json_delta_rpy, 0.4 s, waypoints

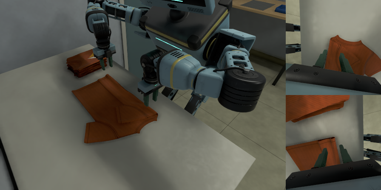R 383 -257 887, -1 0 -100, -100 0 1, 39. L 388 112 888, 0 -1 -100, 100 0 0, 40. Base. Camera 787 518 1443, -48 -56 -67, -76 66 0

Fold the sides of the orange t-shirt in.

{"right": {"position": {"x": 106.9, "y": 0.6, "z": -5.4}, "rotation": {"roll": 0.0, "pitch": -0.2, "yaw": 0.0}}, "left": {"position": {"x": 156.2, "y": -31.8, "z": -2.8}, "rotation": {"roll": -0.1, "pitch": -0.2, "yaw": 0.0}}, "base": {"forward": -0.2, "left": 0.0, "turn_left": 0.0}}
